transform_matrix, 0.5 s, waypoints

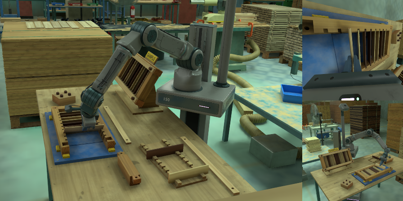R 559 -301 86, -36 -45 -82, -58 -58 57, 6. Base. Camera 1730 534 754, -86 -38 -35, -42 91 4
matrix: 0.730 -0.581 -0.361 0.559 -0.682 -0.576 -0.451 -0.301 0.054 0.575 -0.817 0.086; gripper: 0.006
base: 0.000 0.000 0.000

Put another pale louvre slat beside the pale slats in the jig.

matrix: 0.702 -0.586 -0.405 0.545 -0.712 -0.576 -0.401 -0.318 0.002 0.570 -0.822 0.054; gripper: 0.000
